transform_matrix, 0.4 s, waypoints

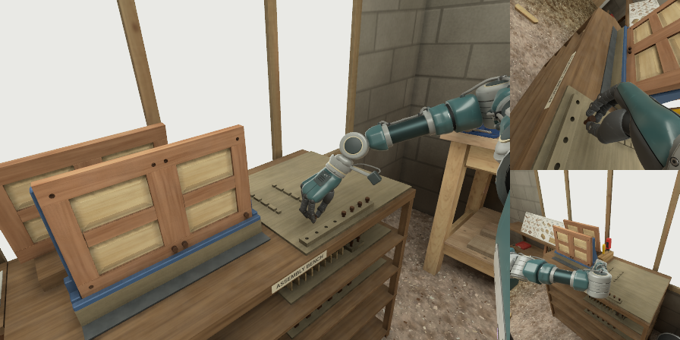R 453 -363 78, 19 -13 -97, 50 86 -2, 4, tips 15 37 124, 25 58 126, 6 56 124, -10 41 57, -21 41 51. Base. Camera 174 297 567, 53 -73 -43, -83 -55 -8
matrix: -0.843 0.504 0.187 0.453 0.487 0.863 -0.131 -0.363 -0.227 -0.020 -0.974 0.078; gripper: 0.004; thumb: 0.015 0.037 0.124; index: 0.025 0.058 0.126; middle: 0.006 0.056 0.124; ring: -0.010 0.041 0.057; little: -0.021 0.041 0.051
base: 0.000 0.000 0.000

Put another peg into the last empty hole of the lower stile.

matrix: -0.795 0.438 0.420 0.506 0.355 0.897 -0.265 -0.255 -0.493 -0.062 -0.868 0.087; gripper: 0.000; thumb: 0.017 0.050 0.120; index: 0.022 0.049 0.123; middle: 0.006 0.051 0.122; ring: -0.010 0.042 0.056; little: -0.021 0.041 0.052
